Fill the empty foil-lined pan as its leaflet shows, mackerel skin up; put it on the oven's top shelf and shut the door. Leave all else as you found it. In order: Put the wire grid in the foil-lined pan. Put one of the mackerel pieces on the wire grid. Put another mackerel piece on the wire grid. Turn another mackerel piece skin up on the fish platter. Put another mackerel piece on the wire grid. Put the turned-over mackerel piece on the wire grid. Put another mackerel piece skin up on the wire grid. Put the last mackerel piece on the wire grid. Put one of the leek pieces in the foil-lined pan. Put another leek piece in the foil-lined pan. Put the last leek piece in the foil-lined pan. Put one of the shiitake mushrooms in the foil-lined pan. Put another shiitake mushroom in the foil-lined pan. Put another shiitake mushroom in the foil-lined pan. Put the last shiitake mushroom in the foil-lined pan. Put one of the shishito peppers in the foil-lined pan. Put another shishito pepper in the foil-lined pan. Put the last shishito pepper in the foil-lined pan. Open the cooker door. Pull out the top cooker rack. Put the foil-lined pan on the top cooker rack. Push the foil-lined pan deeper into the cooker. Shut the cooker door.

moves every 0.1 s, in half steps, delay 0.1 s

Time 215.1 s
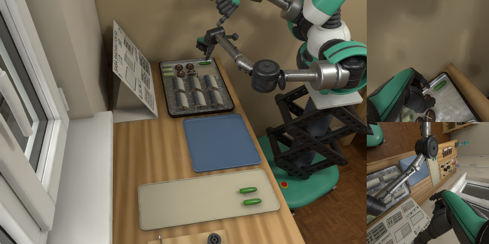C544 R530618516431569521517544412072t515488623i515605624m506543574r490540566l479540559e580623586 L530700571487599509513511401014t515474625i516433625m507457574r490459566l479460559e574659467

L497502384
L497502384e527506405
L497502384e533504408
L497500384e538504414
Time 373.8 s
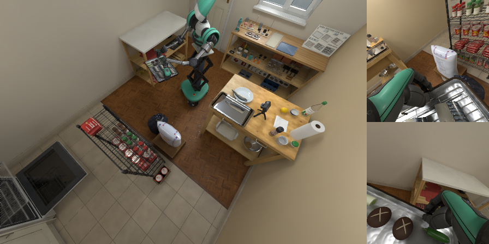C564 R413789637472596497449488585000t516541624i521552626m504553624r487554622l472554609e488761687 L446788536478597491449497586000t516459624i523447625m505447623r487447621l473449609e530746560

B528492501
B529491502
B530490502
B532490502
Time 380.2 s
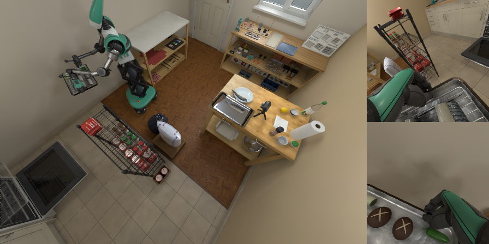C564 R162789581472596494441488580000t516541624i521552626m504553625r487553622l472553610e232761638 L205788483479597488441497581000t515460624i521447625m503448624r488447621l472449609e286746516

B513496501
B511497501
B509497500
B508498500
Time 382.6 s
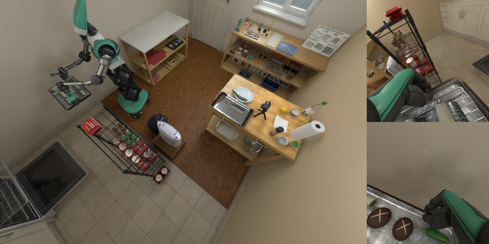C564 R143789525474596488425488566000t515540624i521552626m504553625r488553622l472553610e199761595 L206788439482597484425497567000t515460624i521447625m502448623r487447622l471449609e278746488

hold
L502496500500500500500
R502494502 L502492502 B501500500
B503501500
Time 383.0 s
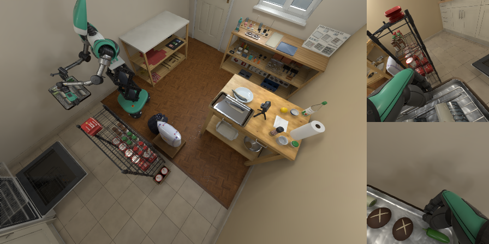C564 R143789525474596488425488566000t515540624i521552626m504553625r488553622l472553610e199761595 L206788439482597484426497567000t515460624i521447625m502448623r487448622l471449609e278746488

B505502500
B508503500
B511504500
B514505499
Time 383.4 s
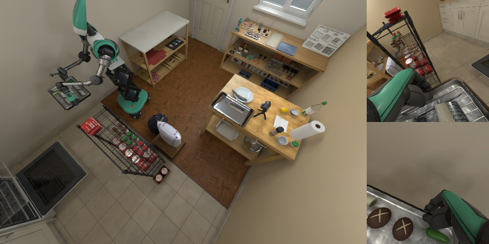C564 R143789524474596488425488566000t515540624i521552626m504553625r488553622l472553610e198761593 L205788437482597484426497567000t515460624i521447625m502448623r487448622l471450609e277746486

Lt505466481 B517506499
L502494502 B519507500
Ri498480490r500496498l503495498 B521508500
B524509499
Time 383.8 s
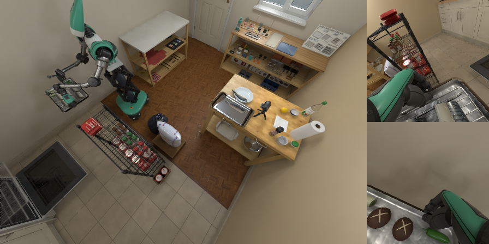C564 R139789517474596488426488566000t515540624i521552626m504553625r487553622l472553610e194761587 L201788430482597484426497567000t514460624i521447625m502448623r487448622l471450609e274746479

B527510499
B528511500
B530511500
B533512499
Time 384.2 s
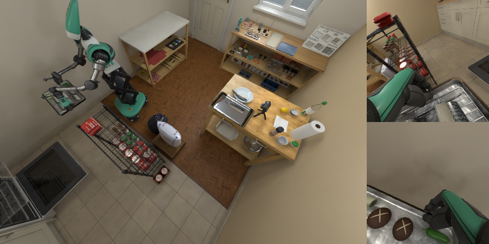C564 R133789506474596488426488566000t515540624i521552626m504553625r487553622l472554610e189761578 L196788420482597484426497567000t514460624i521447625m502448623r487448622l471450609e269746470

B535513499
B536514499
B538514499
B539514499
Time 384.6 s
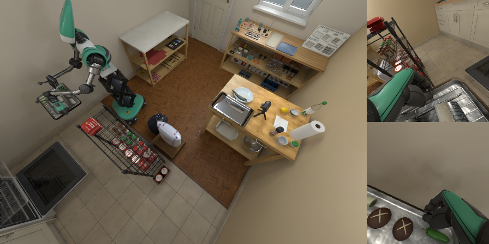C564 R126789493474596488426488566000t515540624i521552626m504553625r487553622l472554610e183761565 L188788407482597484426497568000t514460624i521447625m502448623r487448622l471450609e261746457

B541515499
B542516499
Rl501496498 B543516499
B544516499
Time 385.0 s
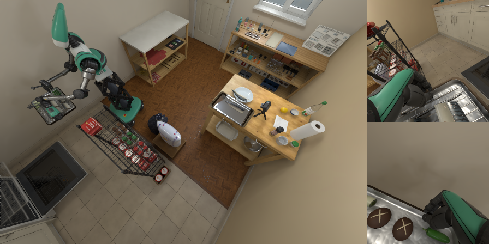C564 R117789478474596488426488566000t515540624i521552626m504553625r487553622l472554610e174761549 L179788391482597484427497568000t514460624i521447625m502448623r487448622l471450609e253746441

Li499513494m503511494 B545517499
B545517499
B546517499
L502492502500496500500 B546517499
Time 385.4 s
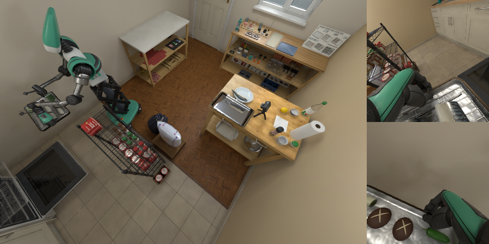C564 R108789461474596489426488566000t515540624i521552626m504553625r487553622l472554609e165761533 L170788374482597484427497568000t515460624i522448625m504448623r487448622l471450609e244746424

B546517499
L502494502 B546517499
B547517499
B546517499
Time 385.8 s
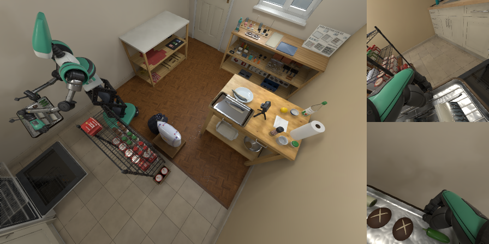C564 R098789444474596489427488567000t515540624i521552626m504553625r487553622l472554609e156761515 L160788357482597484427497568000t515460624i522448625m505448623r487448622l472449609e233746406

B545517499
B544517499
B543516499
Li498512495r501503499l503505498 B543515499
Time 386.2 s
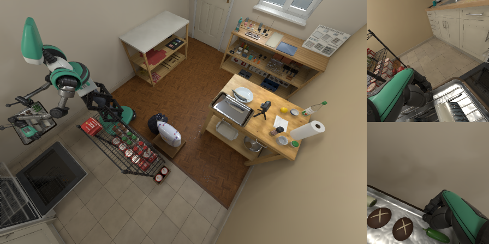C564 R090789429474596489427488567000t515540624i521552626m504553625r487553622l472554609e146761498 L151788341482597484427497568000t515460624i522448625m505448623r487448622l472449609e224746389

B542515499
B540515499
B538514499
B537514499
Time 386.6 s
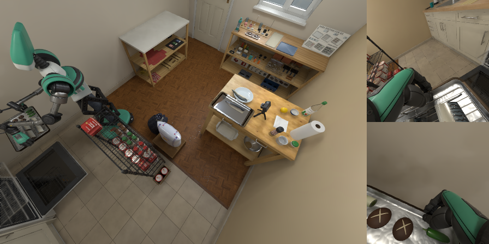C564 R080789412474596489427488567000t515540624i521552626m504553625r487553622l472554609e138761482 L141788324482597485427497568000t515460624i521447625m505448623r487448622l472449609e215746373

B536513499
B534513499
B531511499
B529511499
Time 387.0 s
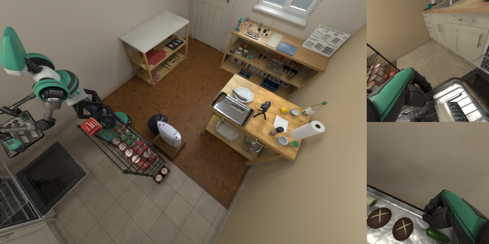C564 R072789398474596489427488567000t515540624i521552626m504553625r487553622l472554609e130761469 L133788311482597485427497568000t515460624i521447625m505448623r487448622l472449609e207746360

B527510500
B525510500
B523508499
B521507499
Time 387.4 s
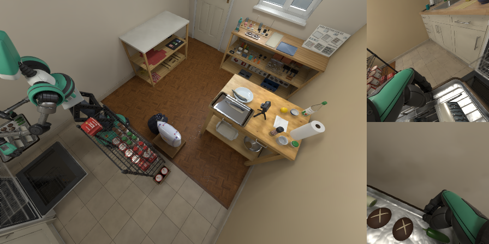C564 R067789389474596489427488567000t515540624i521552626m504553625r487553622l472554609e125761458 L128788301482597485427497569000t515460624i521447625m505448623r487448622l472450609e201746349

B518507500
B515506500
B512505500
B510503500
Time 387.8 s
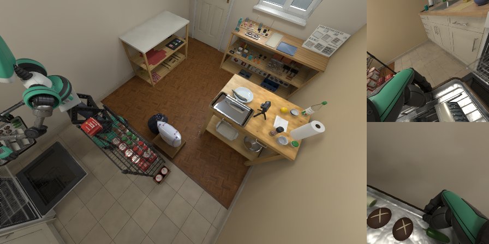C564 R063789382474596489427488568000t515540624i521552626m504553625r487553622l472554609e121761451 L124788294482597485427497569000t515460624i521447625m505448623r487448622l472450609e197746342

B507503500
B504501499
hold
hold
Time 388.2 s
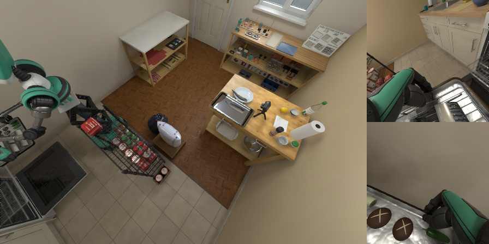C564 R062789380474596489427488568000t515540624i521552626m504553625r487553622l472554609e119761449 L122788292482597485427497569000t515460624i521447625m505448623r487448622l472450609e195746339

hold
hold
hold
R502498500 L502496500
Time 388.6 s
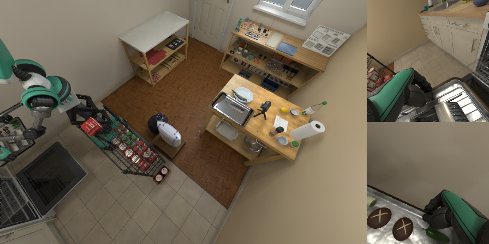C564 R062789380474596489427488568000t515540624i521552626m504553625r487553622l472554609e119761449 L122788292482597485427497569000t515460624i521447625m505448623r487448622l472449609e195746339

R502510492 L506508494
R504526482500500500500 L510524484500496500500
R506540470 L512540476
R506548464500500500500 L512548470500494500500
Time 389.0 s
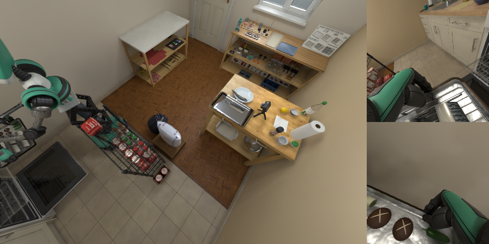C564 R062793378474596489427488567000t515540624i521552626m504553625r487553622l472554609e120761447 L123792290482597485427497568000t515460624i521448625m505448623r487448622l472450609e195746339

R505550462 L512552468t505465480r500504498
R504550464498498500500 L512550470
R504544468 L512542474500496500500
R506536476 L512532480
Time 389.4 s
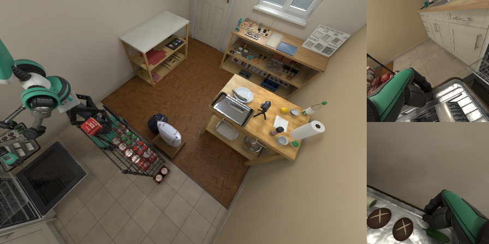C564 R062805370475596488426488566000t515540624i521552626m504553625r487553622l472554609e123759440 L125804283483597485426497567000t515460624i521447625m505448623r487448621l472450609e194746341

R504516486 L506514488498496502500
hold
hold
L504492504
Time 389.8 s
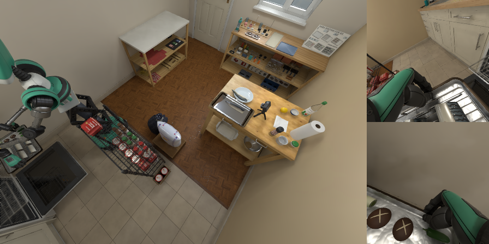C564 R063809367474596488425488566000t515540624i521552626m504553625r487553622l472554609e124758436 L126808281482597484425497567000t515460624i521448625m505448623r487448621l472450609e192746342

hold
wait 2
Rt502533482m501493495l501496499
hold
R502492504 L502490504
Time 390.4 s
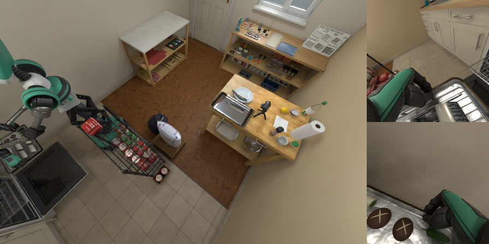C564 R063809367475596488425488566000t515540624i521552626m504553624r487553622l471554609e124758436 L126808281482597484425497567000t515460624i521448625m505448623r487448621l472450609e192746342

hold
hold
hold
R504496502 L502496502
R504502502e496508502 L502502502e500508498
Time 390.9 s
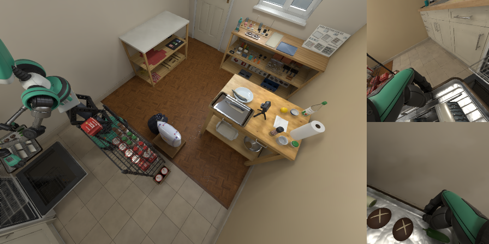C564 R063809367475596488425488566000t515540624i521552626m504553624r487553622l471554609e124758436 L126808281482597484425497567000t515460624i521448625m505448623r487448621l472450609e193746341

R502512502e494518504 L502510502e500520500
R502520502e496530502 L502518502e500536502
R502526502e498538502 L502524502e500542504
R502534502e496546502 L502534502502496498500e500552502
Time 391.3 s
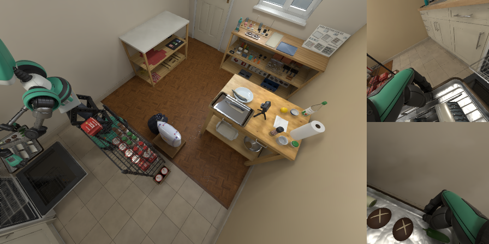C564 R063812367475596488425488566000t515540624i521552626m504553624r487553622l471554609e124761437 L126811281482597484425497567000t515460624i521448625m505448623r487448621l472450609e193750342

R502540502e494554502 L502542502e500560500
R502548502e494558502 L502548502e500566500
R502554502m501493497l502495499e498558500 L500552502500498500500e502566502
R502550502502502500500e498556500 L500550502e502564502
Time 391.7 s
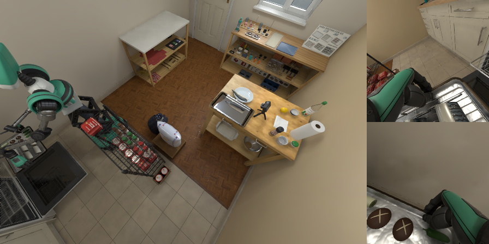C564 R063822367475596488425488566000t515540624i521552626m504553624r487553622l471554609e123772437 L126821281483597485425497566000t515460624i521448625m505448623r487448621l472450609e193762342

R502546502e496556502 L502546502e502564500
R502542502e494558502 L502544502e502564498
R502544502e494560504 L502542502e502564498
R502542502e494560504 L502540502e502564496
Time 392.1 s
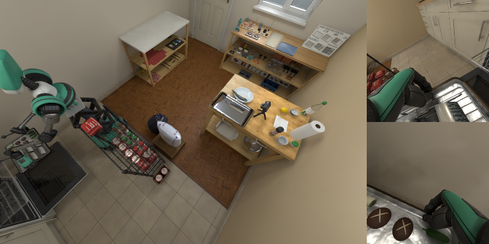C564 R063833368475596489425488565000t515540624i521552626m505553624r487553622l472553610e122784437 L126833281483597485425497566000t515460624i521448625m505448623r487448621l472450609e193776342

R502542502e494560504 L502540502e502564496
R502542502e494560504 L502544502e500564498
R502544502e494560502 L500544502e500564498
R500540500l502494498e492560502 L502540502e500564496
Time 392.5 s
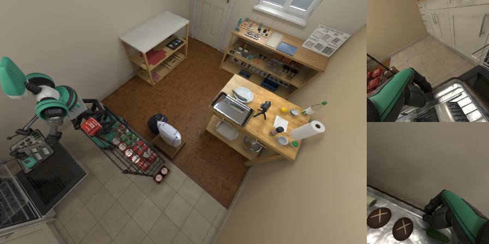C564 R063843368475596489425488565000t515540624i521552626m505553624r487553622l472553610e120796438 L126843281483597485425497566000t515460624i521448625m505448623r487448621l472450609e194789341

R500542500e492560502 L502540502e500564496
R502544502e494560502 L502542502500498498500e500564498
R502542502e494560502 L500540502e498564498
R502540502e492562502 L500540502e498566498
